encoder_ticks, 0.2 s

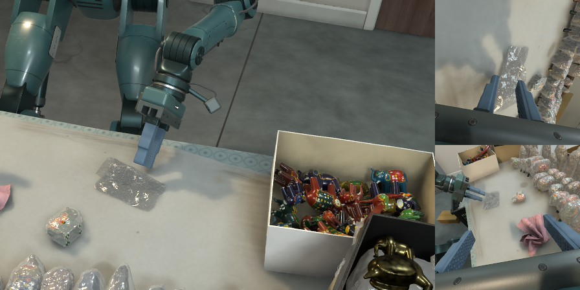R joints 17 32 -14 115 -101 73 -40, 447 -104 202, 27 82 -50, 95 -31 1, 110. L joints -16 24 -5 121 -157 53 90, 425 236 33, 70 -21 -68, 65 -19 73, 28. Torso joints 192. Camera 1125 401 699, -75 -4 -66, -11 99 6
2247,2410,1893,3356,900,2880,1597,110,1862,2326,1996,3420,260,2651,3067,28,192

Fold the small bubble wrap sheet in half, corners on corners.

2247,2410,1893,3356,900,2880,1597,110,1833,2340,2013,3455,270,2661,3074,36,192
